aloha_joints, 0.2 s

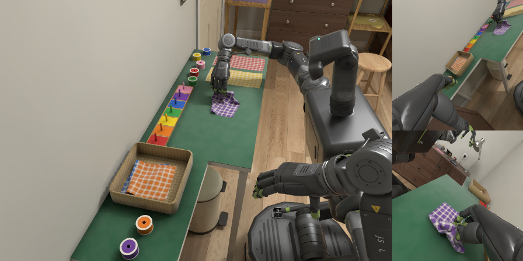R joints 81 84 -56 94 132 -86 -70, 429 -385 866, 2 16 -99, 14 98 16, 0, tips 15 63 114, 24 59 125, 5 37 119, -13 48 122, -28 50 109. L joints 126 84 -43 118 123 -110 20, 286 334 1083, 0 0 -100, -86 52 0, 96, tips 15 12 123, 21 -106 124, 4 -106 125, -13 -107 122, -28 -104 102. Torso joints 132. Base. Camera 446 702 1598, 7 -74 -67, -100 -9 -1
[2.201, 1.465, -0.748, 2.067, 2.148, -1.913, 0.354, 1.00, 0.015, 0.012, 0.123, 0.021, -0.106, 0.124, 0.004, -0.106, 0.125, -0.013, -0.107, 0.122, -0.028, -0.104, 0.102, 1.409, 1.474, -0.976, 1.649, 2.310, -1.493, -1.221, 0.00, 0.015, 0.063, 0.114, 0.024, 0.059, 0.125, 0.005, 0.037, 0.119, -0.013, 0.048, 0.122, -0.028, 0.050, 0.109, 0.132, 0.000, 0.000, 0.000]

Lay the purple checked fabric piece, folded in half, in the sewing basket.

[2.201, 1.465, -0.749, 2.067, 2.148, -1.913, 0.353, 1.00, 0.015, 0.012, 0.123, 0.021, -0.106, 0.124, 0.004, -0.106, 0.125, -0.013, -0.107, 0.122, -0.028, -0.104, 0.102, 1.392, 1.486, -0.981, 1.623, 2.328, -1.499, -1.263, 0.00, 0.021, 0.079, 0.101, 0.020, 0.038, 0.115, 0.005, 0.035, 0.118, -0.013, 0.048, 0.122, -0.028, 0.050, 0.109, 0.132, 0.000, 0.000, 0.000]
